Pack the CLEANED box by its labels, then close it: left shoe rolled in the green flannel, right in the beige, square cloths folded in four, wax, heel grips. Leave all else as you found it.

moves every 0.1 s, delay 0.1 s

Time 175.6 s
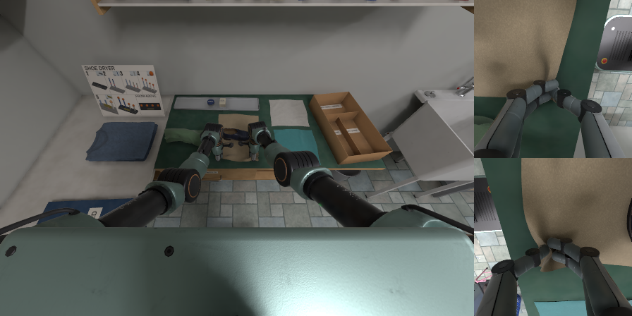C560 R523694366500600502500498600000t500486641i512500643m488505642e541596298 L476693363500600502500502400000t500502643i512500643m488490646e460605289 E500560

Rt500515494i500486494m500491497
hold
Rt500516493i500485493m500491496
Rt500517493i500484493m500490496
R501499497 L499498499
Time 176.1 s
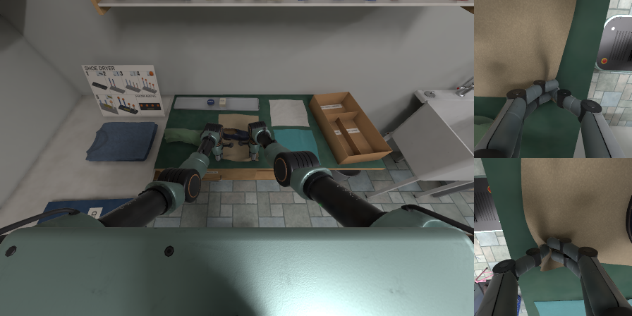C560 R523694367500600502500498600000t500486642i512499644m488504643e541596298 L476693363500600502500502400000t500502643i512500643m488490646e460605289 E500560

R501498497500500502500i500484492m500490495 L499497499500500498500
R502496498500500505500t500519491i500483491m500489494 L499495499500500495500
R502493498499500508500i500483491m500489495 L499493500499499492500
R502489499499500510500 L499491500499500490500
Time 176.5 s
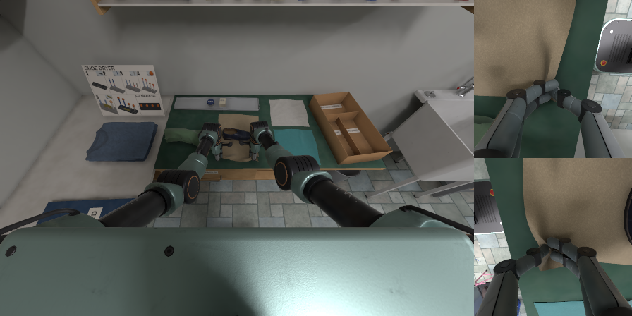C560 R523693367495600502500498600000t500486643i512499645m488502643e542599296 L475691363505600502500502400000t500502643i512500643m488490646e459606288 E500560

R501487499499499511500 L499489501499500488500
R502486501500499513500i500482490 L498489501499500487500
R502486502500500514500t500520491 L498487503499500487500
R502487503500500513500 L498487504500500487500
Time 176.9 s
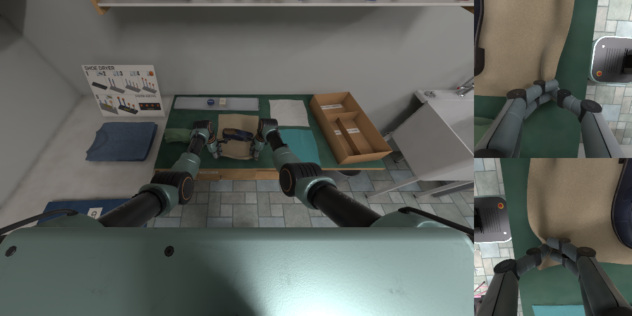C560 R523688367479598501500499600000t500486643i512499645m488502643e546603293 L475688364521598500501500400000t500502643i512500643m488490646e454608288 E500560

R502487504500500513500t500520490m500490495 L499487505500500486500
R502488505500500512500i500482490 L499489504500500487500
R501489504499500511500t500520490m500489495 L499489503500500489500
R501491503500500509500 L500491501500500491500
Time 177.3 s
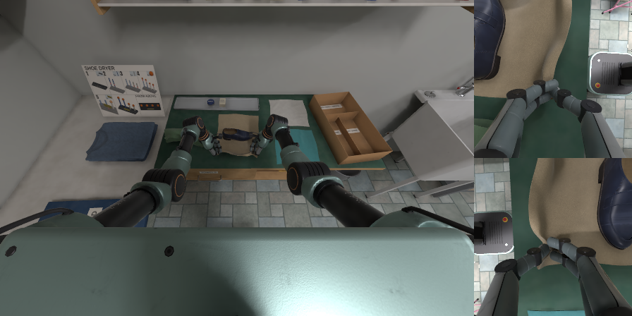C560 R524684370462593500500500600000t500486644i512499646m488502643e552603293 L475683367538592500500500400000t500502643i512500643m488490646e449607289 E500560

R501492501500500507500 L499493501500500493500
R501495499500500505500m500489494 L499495500500500496500
hold
hold
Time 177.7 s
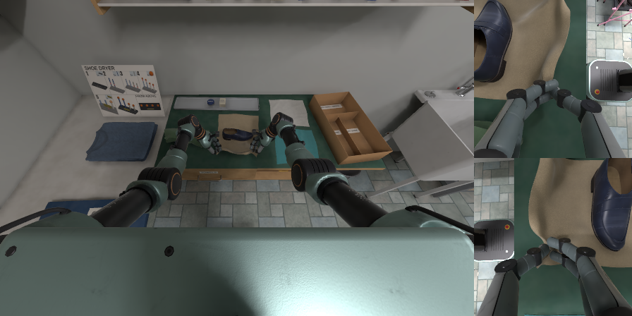C560 R524681371454589500500500600000t500486644i512499646m488502643e555602295 L475681367546589500500500400000t500502643i512500643m488490646e446607290 E500560

hold
hold
hold
hold
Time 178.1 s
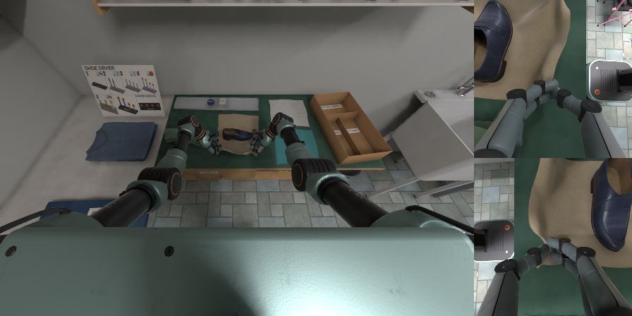C560 R524681371454589500500500600000t500486644i512499646m488501643e555602296 L475681367546589500500500400000t500502643i512500643m488490646e445607290 E500560

hold
hold
hold
hold
